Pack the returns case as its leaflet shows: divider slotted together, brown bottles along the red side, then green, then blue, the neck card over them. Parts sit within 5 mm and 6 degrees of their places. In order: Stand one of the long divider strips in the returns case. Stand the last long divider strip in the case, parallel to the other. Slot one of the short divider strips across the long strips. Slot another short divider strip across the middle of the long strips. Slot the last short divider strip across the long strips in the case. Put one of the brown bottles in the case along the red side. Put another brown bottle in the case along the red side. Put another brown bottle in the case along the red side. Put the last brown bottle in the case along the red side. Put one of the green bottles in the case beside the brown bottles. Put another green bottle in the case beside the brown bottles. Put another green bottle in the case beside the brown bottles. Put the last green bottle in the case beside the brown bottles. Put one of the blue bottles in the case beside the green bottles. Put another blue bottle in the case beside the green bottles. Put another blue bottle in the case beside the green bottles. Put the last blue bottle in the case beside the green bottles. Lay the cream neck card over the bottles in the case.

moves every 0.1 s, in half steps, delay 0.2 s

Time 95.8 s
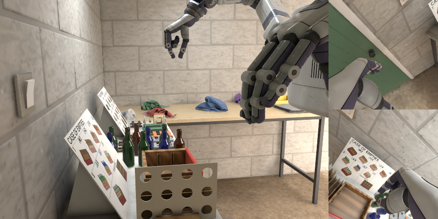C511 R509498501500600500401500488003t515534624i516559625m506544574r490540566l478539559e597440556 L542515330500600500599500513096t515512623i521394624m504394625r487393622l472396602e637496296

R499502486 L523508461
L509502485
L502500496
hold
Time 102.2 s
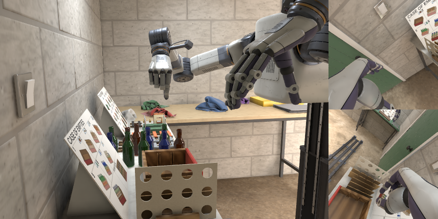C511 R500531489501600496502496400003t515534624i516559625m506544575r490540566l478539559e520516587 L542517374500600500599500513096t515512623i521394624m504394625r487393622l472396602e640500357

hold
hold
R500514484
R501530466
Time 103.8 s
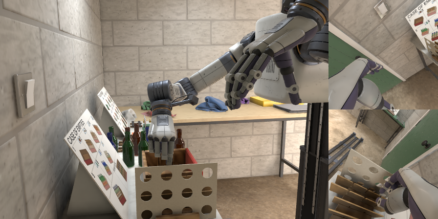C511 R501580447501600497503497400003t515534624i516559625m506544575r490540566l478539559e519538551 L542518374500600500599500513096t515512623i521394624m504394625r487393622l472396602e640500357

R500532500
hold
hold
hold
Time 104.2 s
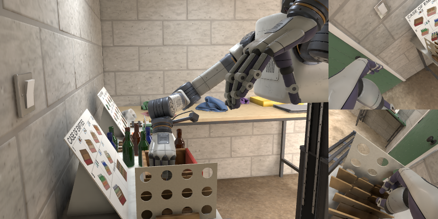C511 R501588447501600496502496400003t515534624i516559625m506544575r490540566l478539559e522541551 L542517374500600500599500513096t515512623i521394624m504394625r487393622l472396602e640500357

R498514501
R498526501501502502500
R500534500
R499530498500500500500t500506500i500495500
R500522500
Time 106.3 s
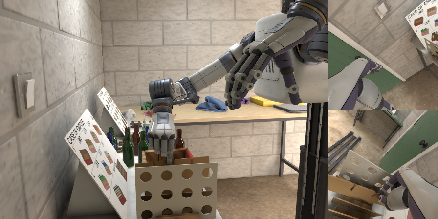C511 R500570451500600496494496400000t515541624i518554626m506544565r490540558l479540552e519536557 L542518374500600500599500513096t515512623i521394624m504394625r487393622l472396602e640500357

R493500577498560501500
R493502577498558501500
R493502577498560501500r500502499l500501500
R493500577498560501500
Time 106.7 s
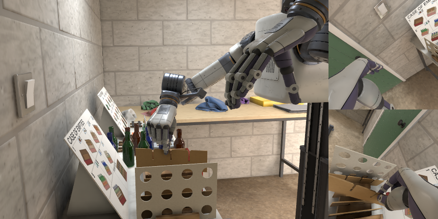C511 R499569466497600495454494411000t515541624i518554626m506545563r490541557l478541551e526540572 L542517374500600500599500513096t515512623i521394624m504394625r487393622l472396602e640500357

R493500577498560501500e535514544
R493502577498560501500e533512538
R493502577498560501500
R493502577498560501500
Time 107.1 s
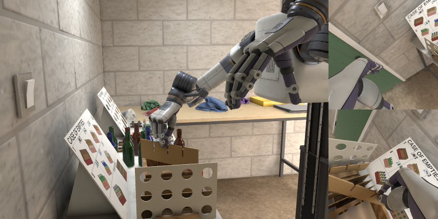C511 R497569482494600495422492439000t515541624i518554626m506545563r490543556l478542551e533543581 L542517374500600500599500513096t515512623i521394624m504394625r487393622l472396602e640499357

R493502577500560503500t503513495
R493504577500560503500
R493512565500550500500
R495522542500532500500
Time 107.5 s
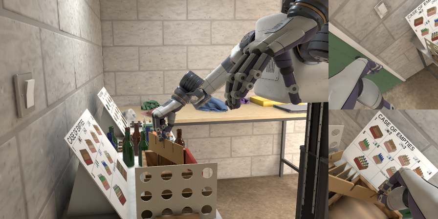C511 R496569497491599496404490472000t515541624i518554626m506545563r490543556l478542551e539546585 L542517374500600500599500513096t515512623i521394624m504394625r487393622l472396602e640500357

R496524521502516499500
R501516507502506499500
hold
hold
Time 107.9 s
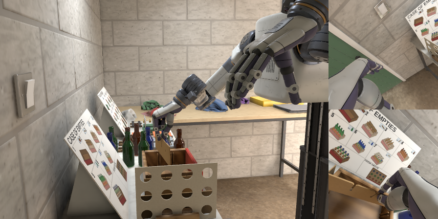C511 R495573507490599498401490498000t516541624i518554626m506545563r490543556l478542551e544549587 L542517374500600500599500513096t515512623i521394624m504394625r487393622l472396602e640500357

hold
R499502498504506502500
R500504497507512502500e488506479
R502504496508516504500
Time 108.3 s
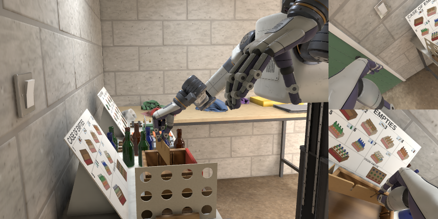C511 R495573507490599499401490498000t516541624i518554626m506545563r490543556l478542551e543549586 L542517374500600500599500513096t515512623i521394624m504394625r487393622l472396602e640499357

R502504499507514502500t504513495
R502512499504508502500
R502520499
R502518496
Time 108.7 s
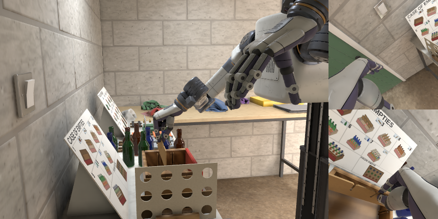C511 R495574506488599504401488508000t516541624i518554626m506545563r490543556l478542551e542551582 L542518374500600500599500513096t515512623i521394624m504394625r487393622l472396602e640500357

R501508494
R499506498494500499500
R499508506492500499500
hold
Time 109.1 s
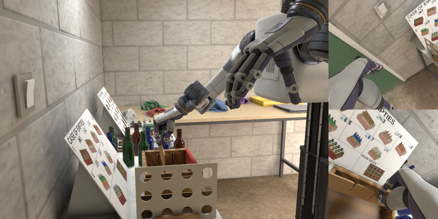C511 R495577506487599505401487508000t516541624i518554626m506545563r490543556l478542551e543552582 L542517374500600500599500513096t515512623i521394624m504394625r487393622l472396602e640500357

R501502504497500500500
hold
hold
hold
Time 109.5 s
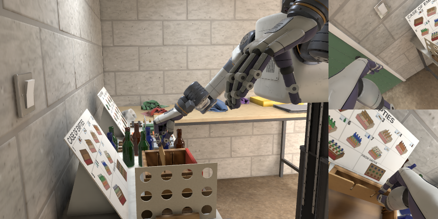C511 R495578507488599501401488509000t516541624i518554626m506545563r490543556l478542551e544552584 L542517374500600500599500513096t515512623i521394624m504394625r487393622l472396602e640500357

R498500501499498498500
R497500503499496498500
hold
hold
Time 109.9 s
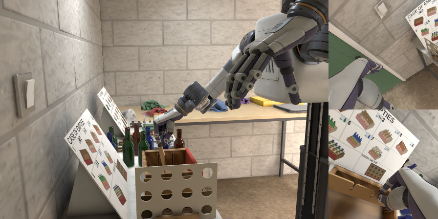C511 R495578507489599500401489508000t516541624i518554626m506545563r490543556l478542551e545551584 L542517374500600500599500513096t515512623i521394624m504394625r487393622l472396602e640500357

hold
hold
R501502502
R501508502500498500500
R501514502
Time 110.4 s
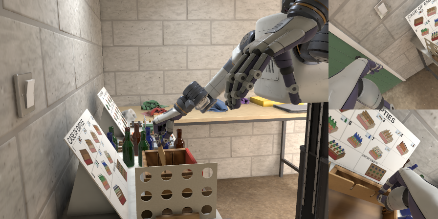C511 R495578507489599500401489507000t516541624i518554626m506545563r490543556l478542551e545551585 L542517374500600500599500513096t515512623i521394624m504394625r487393622l472396602e640500357

R501516502
R500516500
R502510499
R502504499
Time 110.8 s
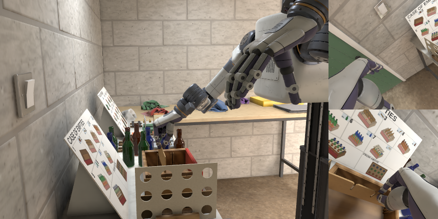C511 R495581507489599500401489506000t516541624i518554626m506545563r490543556l478542551e546552585 L542517374500600500599500513096t515512623i521394624m504394625r487393622l472396602e640500357

hold
Rt504512495i501484493
hold
R500508500
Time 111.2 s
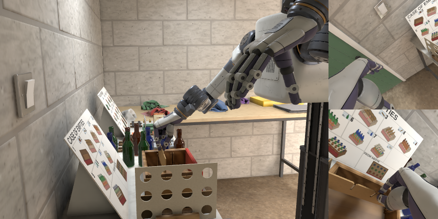C511 R495582507489599500401489506000t516541624i517553626m506545563r490543556l478542551e546552585 L542517374500600500599500513096t515512623i521394624m504394625r487393622l472396602e640500357

R500520500i503487494
R500536500
R498548501e511506504
R500550500i501486494e511506504
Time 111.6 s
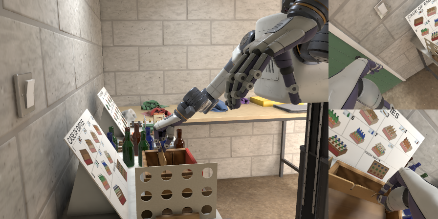C511 R495586507489599500401489506000t517540624i518553625m506545563r490543556l478542551e547553585 L542517374500600500599500513096t515512623i521394624m504394625r487393622l472396602e640500357

R500540500e510506502
R500524500t502507498i500492497e507504499
R500510500t501500500i501500500
Rt500498500i500502500
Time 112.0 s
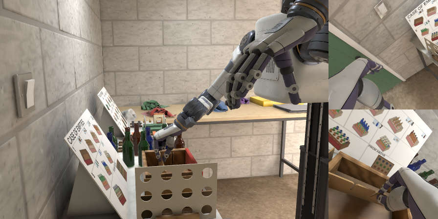C511 R495594507489599500401489506000t517540624i518553625m506545563r490543556l478542551e549554586 L542517374500600500599500513096t515512623i521394624m504394625r487393622l472396602e640500357

Rt500496500i500504500
Rt500494500i499506500m500499503r500499502l500499501
Rt499494500i498506500m500499506r500497503l501498505
Rm500500506r500498506l500499503
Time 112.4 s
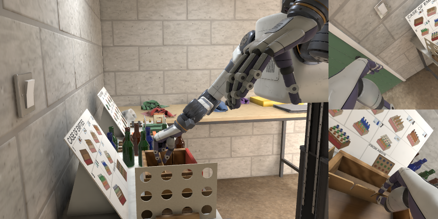C511 R495594507489599500401489506000t516537624i518556625m506545563r490543556l478542551e549554586 L542517374500600500599500513096t515512623i521394624m504394625r487393622l472396602e640500357

R500498500t499500500i499500500m500501504r500499504l501499505
R500484500i499499500m500501503l501499504
R502466499m500500502r500500502
R501450489498494501500m500500502r500500502l500499502
